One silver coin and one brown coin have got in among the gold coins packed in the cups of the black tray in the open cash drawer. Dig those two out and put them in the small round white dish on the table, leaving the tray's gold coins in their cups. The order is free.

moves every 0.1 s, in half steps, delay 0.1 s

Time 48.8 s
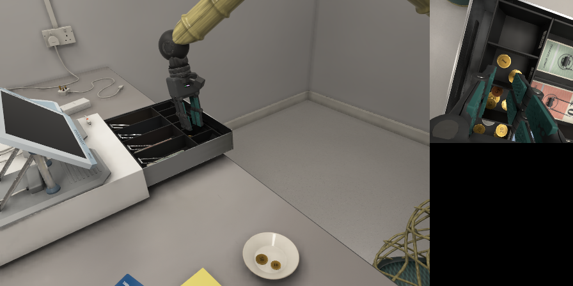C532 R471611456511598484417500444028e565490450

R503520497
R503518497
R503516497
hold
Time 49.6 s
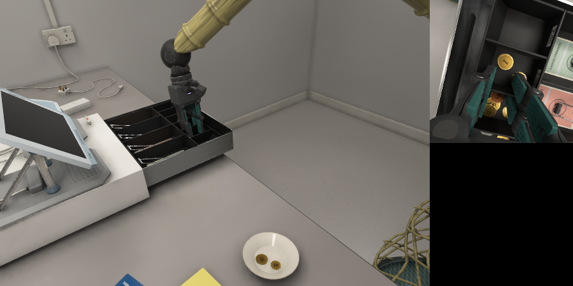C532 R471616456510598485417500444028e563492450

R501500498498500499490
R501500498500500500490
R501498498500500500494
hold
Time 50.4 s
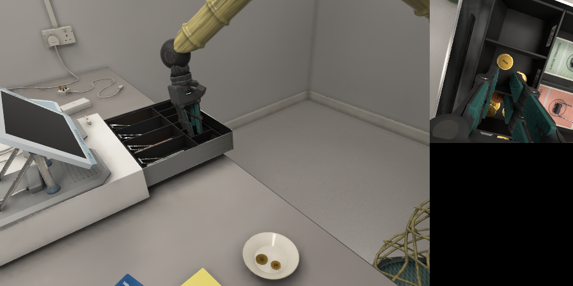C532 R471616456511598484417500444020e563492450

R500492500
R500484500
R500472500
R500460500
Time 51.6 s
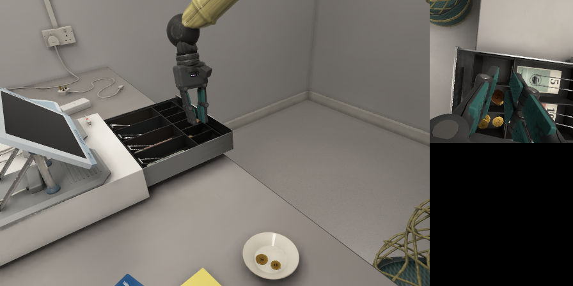C532 R478598438506596473408495461020e575477445

R542498401483530501500
R543502402483530501500
R541506402482530500500
R541508402482528500500
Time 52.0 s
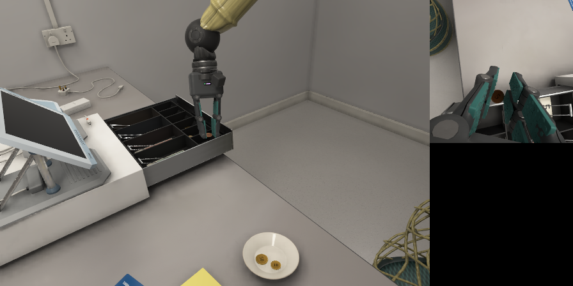C532 R488598416498592461402491484020e582470440

R542510401483528501500
R542512401483530501500
R541516402483530501500e514490496
R541518405483530501500e506494505
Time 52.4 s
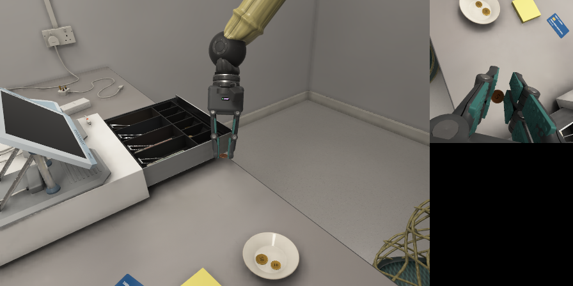C532 R497600395488587451401491507020e587465438

R542520404484528500500e496502523
R541522405483528501500e482514545
R535524411483528501500e466530572
R535526418484526500500e442556609
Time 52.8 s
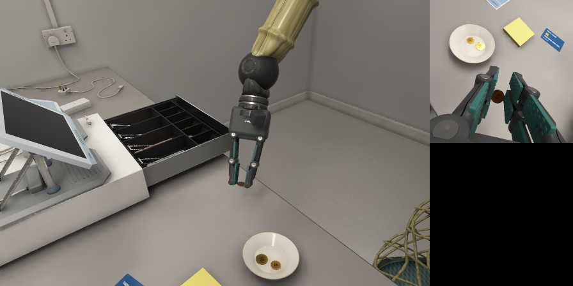C532 R505604373476580445405493530020e587466441

R531526431487520499500
R525522447490516499500e417616651
R519520458490514499500e423628630
R516518461492514501500e437614586
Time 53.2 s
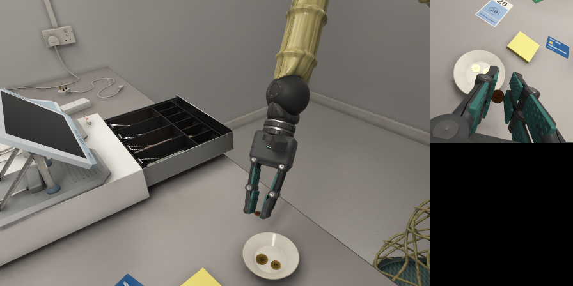C532 R512609359468576443411496544020e572482466

R518520455490514502500e447602552
R520522453490514502500e450602533
R512518465492512501500e460586524
R506510484
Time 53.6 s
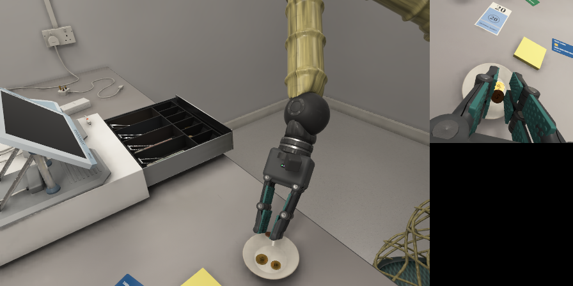C532 R516614349461572443417499555020e560504478

hold
hold
hold
R498512499
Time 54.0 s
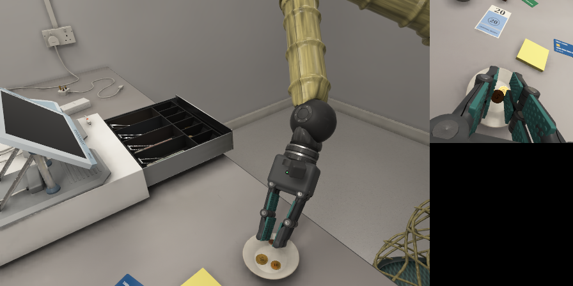C532 R517615347459571442418500558020e558510480

R497524495
R497530492
R497528495
R498522496
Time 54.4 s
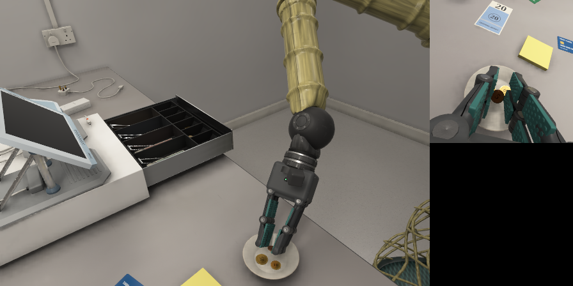C532 R516619346460571442418500557020e556515479

R498514496
R498508499
hold
hold
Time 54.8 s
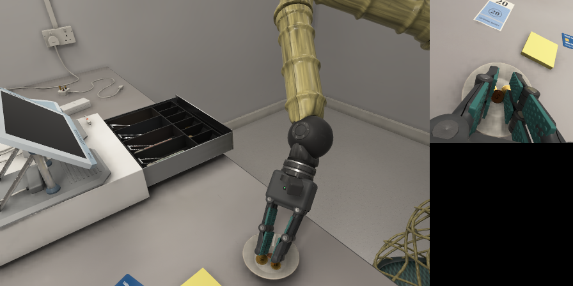C532 R516623345460571442418500557020e554519479

hold
R501500498500502500511
R501498498
hold
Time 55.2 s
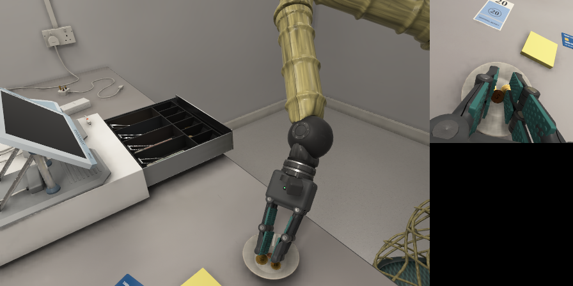C532 R516623345459571442418500558021e554519479

hold
R499494502
R496474505
R495454512502498501500
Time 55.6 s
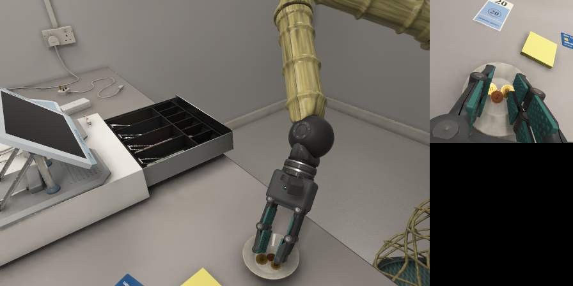C532 R516622345459571442419500558031e554518480

R490452523504494501500e533430502
R487456533507488498500e543412490
R484460536507486498500e554388465
R484462536508486499500e565372435
